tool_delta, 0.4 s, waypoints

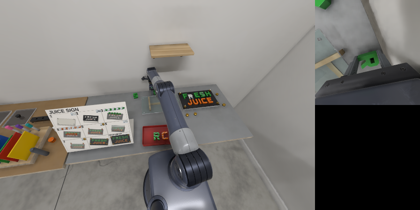R -46 725 724, 0 100 0, 3 0 100, 55. Base. Head -8 52. Camera 749, 0 79 61, 100 0 0

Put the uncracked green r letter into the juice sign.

R480476454500500498494 E500500
